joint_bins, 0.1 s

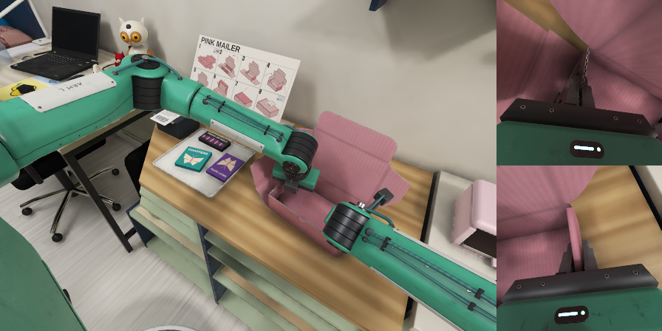R joints 84 39 -109 109 35 -66 94, 640 -167 22, 63 -4 -77, -7 -100 -1, 14. L joints 85 15 -104 85 67 -75 92, 655 25 17, 31 10 -95, 27 -96 -2, 2. Torso joints 532. Base. Camera 201 -178 575, 55 46 -70, 65 -76 1

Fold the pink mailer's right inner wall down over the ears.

128 128 128 128 128 128 128 56 128 128 128 128 128 128 128 0 128 128 128 128
